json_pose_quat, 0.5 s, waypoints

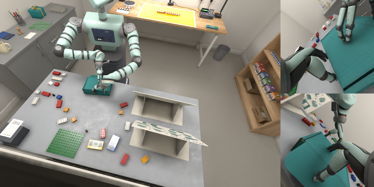R 428 11 874, 25 2 -97, 97 8 25, 81, tips 13 -11 102, 18 89 104, 3 90 105. L 564 28 866, 0 0 -100, -6 100 0, 56, tips 13 -5 105, 18 -73 106, 3 -73 106. Base. Camera 1157 333 1741, -57 3 -82, -5 100 7
{"right": {"position": [0.428, 0.011, 0.874], "rotation": [0.086, 0.672, 0.730, 0.090], "gripper": 0.081, "thumb": [0.013, -0.011, 0.102], "index": [0.018, 0.089, 0.104], "middle": [0.003, 0.090, 0.105]}, "left": {"position": [0.564, 0.028, 0.866], "rotation": [0.002, -0.032, 0.999, 0.000], "gripper": 0.056, "thumb": [0.013, -0.005, 0.105], "index": [0.018, -0.073, 0.106], "middle": [0.003, -0.073, 0.106]}, "base": [0.000, 0.000, 0.000]}

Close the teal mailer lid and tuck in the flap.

{"right": {"position": [0.440, 0.010, 0.864], "rotation": [0.154, 0.658, 0.718, 0.168], "gripper": 0.073, "thumb": [0.014, -0.004, 0.104], "index": [0.018, 0.089, 0.105], "middle": [0.003, 0.090, 0.106]}, "left": {"position": [0.565, 0.028, 0.866], "rotation": [0.001, -0.032, 0.999, 0.000], "middle": [0.004, -0.073, 0.105]}}
